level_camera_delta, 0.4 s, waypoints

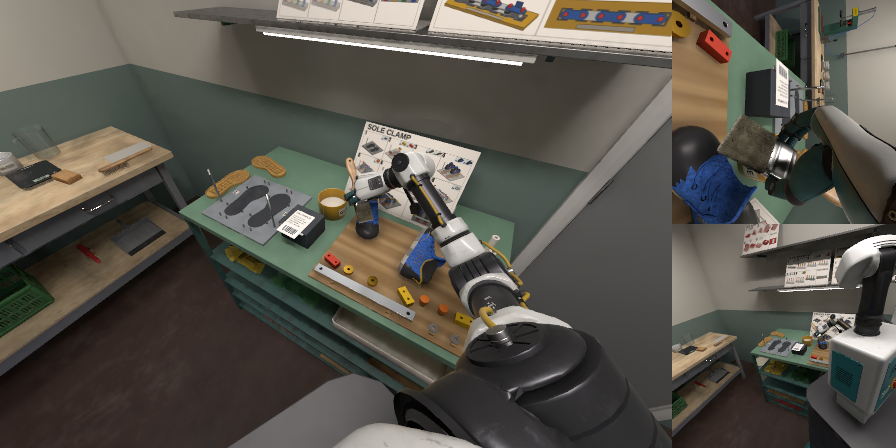R 80 520 625, -17 80 57, -96 -2 -27, 45, tips 15 16 124, 24 76 125, 7 77 125, -10 43 56, -22 42 51. Base. Head -30 45. Camera 670, 0 71 70, 100 0 0

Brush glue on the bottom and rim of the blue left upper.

R505502495499498500486t502531492i499484496m499485496r500500500l501499501 B501500500 E501500
